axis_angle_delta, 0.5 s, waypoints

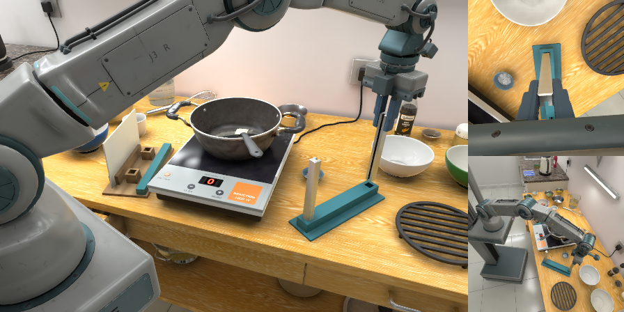R 706 -251 196, -2 0 -100, -30 -96 0, 16. Base. Camera -6 -428 552, 64 54 -55, 63 -77 -3

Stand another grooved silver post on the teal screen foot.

position: -0.2 -0.1 -0.6; rotation: 0.35 -0.67 -0.66 0.7; gripper: 0.0
base: 0.0 0.0 0.0
